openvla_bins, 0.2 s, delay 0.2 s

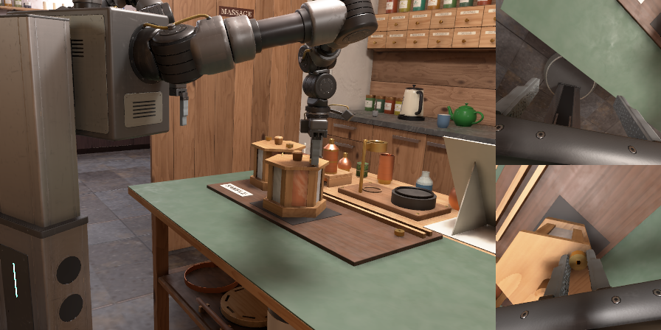R 190 -16 1264, -3 97 23, -3 23 -97, 25. L -238 -135 1306, -3 97 23, 85 15 -50, 110. Base. Camera 1252, 3 -97 -23

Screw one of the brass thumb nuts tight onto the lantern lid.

128 128 128 125 216 149 34 128 128 128 128 128 128 255 128 128 128
